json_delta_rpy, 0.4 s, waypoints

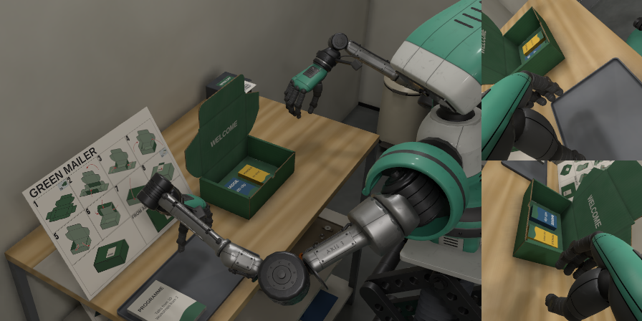R 516 -229 946, 5 13 -99, 33 93 14, 36, tips 15 21 124, 21 72 125, 4 72 125, -12 72 122, -28 75 109. L 508 329 904, 0 2 -100, 1 100 2, 87, tips 15 4 125, 21 -98 126, 4 -97 125, -13 -98 122, -27 -96 106. Base. Camera -186 1189 1954, 44 -67 -60, -84 -54 -1

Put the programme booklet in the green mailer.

{"right": {"position": {"x": 0.1, "y": -0.1, "z": 0.1}, "thumb": {"thumb_x": 0.1, "thumb_y": -0.2, "thumb_z": 0.0}, "index": {"index_x": 0.0, "index_y": 0.1, "index_z": 0.0}, "middle": {"middle_x": 0.0, "middle_y": 0.1, "middle_z": 0.0}, "ring": {"ring_x": 0.0, "ring_y": 0.1, "ring_z": 0.0}, "little": {"little_x": -0.1, "little_y": 0.0, "little_z": 0.0}}, "left": {"position": {"x": -47.4, "y": 149.8, "z": -10.5}, "rotation": {"roll": 0.0, "pitch": 1.0, "yaw": 0.0}, "grip": 1.00, "thumb": {"thumb_x": -0.1, "thumb_y": 7.9, "thumb_z": -1.2}, "index": {"index_x": 0.0, "index_y": -7.3, "index_z": -1.2}, "middle": {"middle_x": -0.1, "middle_y": -9.2, "middle_z": 0.0}, "ring": {"ring_x": 0.0, "ring_y": -8.3, "ring_z": -0.2}, "little": {"little_x": 0.3, "little_y": -6.6, "little_z": -3.6}}, "base": {"forward": -0.1, "left": 0.0, "turn_left": 0.0}}
